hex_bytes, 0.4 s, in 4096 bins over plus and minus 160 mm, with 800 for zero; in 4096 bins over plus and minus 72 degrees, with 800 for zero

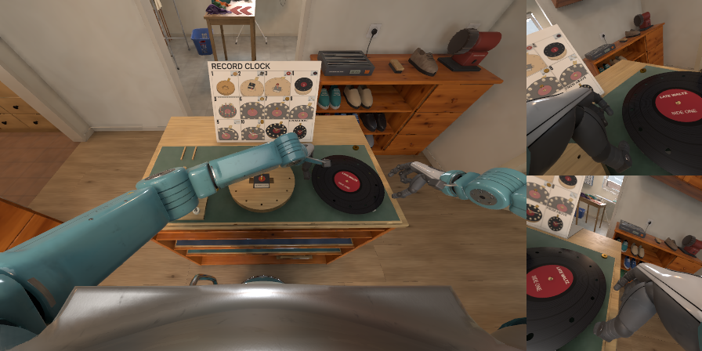R 432 493 310, -33 94 9, 25 0 97, 47, tips 15 5 123, 15 89 124, 6 43 74. L 166 494 378, 33 94 -8, -25 0 -97, 37, tips 15 -12 114, 15 -84 116, 6 -43 74. Base. Head 0 55. Camera 552, 0 82 57, 100 0 0

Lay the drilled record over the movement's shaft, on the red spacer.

7C18089478008008008308008008008008008008008008007C17FF94A80080080081880381F82C7FD7D2826800800800800800800800800
